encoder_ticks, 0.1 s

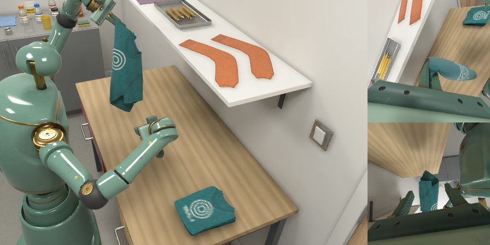R joints 102 76 -64 95 -69 109 -99, 446 -303 349, -2 85 -52, -99 -7 -8, 78. L joints 153 23 -73 82 139 -119 26, 468 67 599, 70 -24 -67, -71 -24 -66, 3. Torso joints 241. Base. Camera 163 -1237 1142, 33 71 -62, 92 -40 3
3210,2911,1320,3128,1268,3283,922,78,3787,2313,1215,2980,3628,694,2341,3,241,0,0,2048

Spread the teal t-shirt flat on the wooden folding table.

3207,2921,1317,3117,1277,3288,960,78,3684,2386,1221,3200,3523,770,2417,0,241,0,0,2048
